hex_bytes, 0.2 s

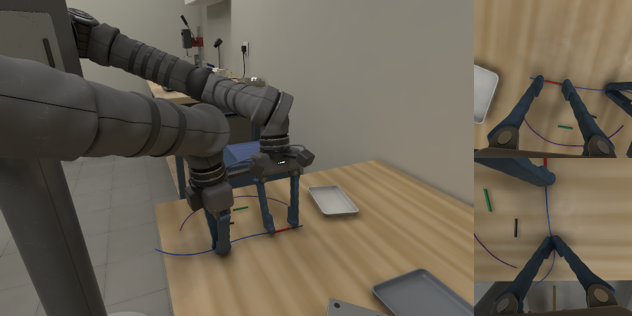R -40 403 458, 9 99 5, 47 0 -88, 0. L 91 393 520, 9 97 -23, -93 0 -36, 42. Camera 418, -1 41 91, 100 2 0

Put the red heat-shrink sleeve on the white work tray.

800800800800800800FFF7F980782E800800800A90
